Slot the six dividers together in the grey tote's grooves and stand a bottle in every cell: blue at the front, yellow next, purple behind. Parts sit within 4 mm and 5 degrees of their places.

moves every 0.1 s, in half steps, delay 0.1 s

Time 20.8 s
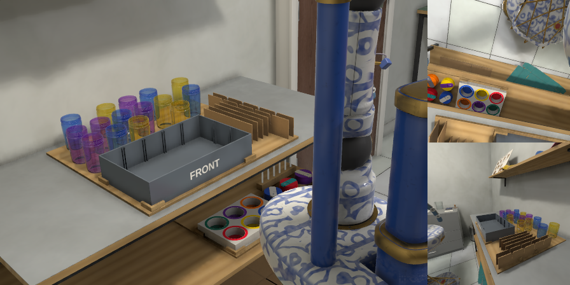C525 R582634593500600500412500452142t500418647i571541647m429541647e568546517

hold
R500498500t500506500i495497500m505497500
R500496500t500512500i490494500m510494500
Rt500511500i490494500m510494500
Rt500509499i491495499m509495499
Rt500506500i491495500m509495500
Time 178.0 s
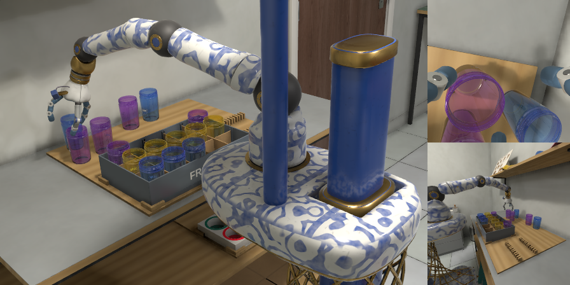C525 R377662645463593500457482588092t500446646i546527646m453527646e465586599

R501522498t500512500i489494500m511494500
R501514498t500512500i490494500m510494500
Rt500501500i498498500m502499500
Rt500503499i496498499m505495499
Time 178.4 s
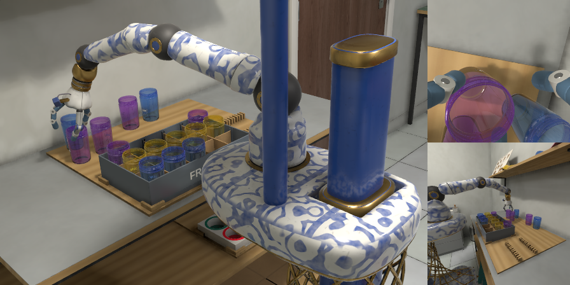C525 R377667644463593501456482588073t500456647i537522646m461524647e465588599

Rt500506498i493496498m509492498
R500500500t500508499i492495498m510491498
R506486499t500511499i491495499m512490498
R515470496t500511499i494496499
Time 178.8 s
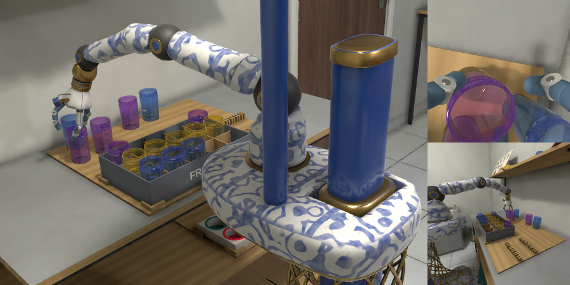C525 R377667644463593500456482588066t500456646i530517645m463524646e465588599

R540450484m510489498
R567436473m510488498
R586424466500500500500
R592420463m510487497
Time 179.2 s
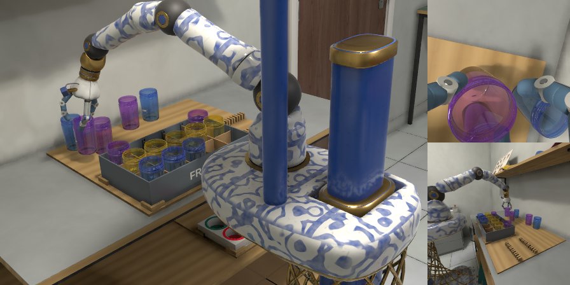C525 R387656640463593501457482588061t500457647i525514644m464525646e471571597

R592420463
R592422463m509486497
R596428461498508499500
R599440460498518499500
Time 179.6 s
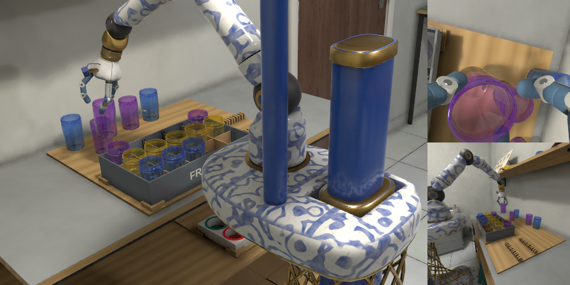C525 R407640633462593502458481589061t500457647i525514644m463524646e487548589

R594466460499530497500
R584492465499534497500
R561506474498524499500
R543510483498510499500
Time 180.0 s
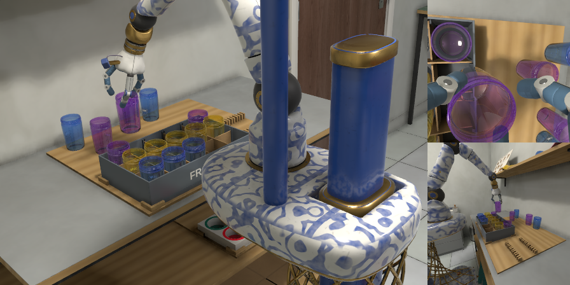C525 R426634625463592510477481595061t500457647i525514644m463524646e502534576

R522506493
Rm509486497
R500500500499500497500
hold
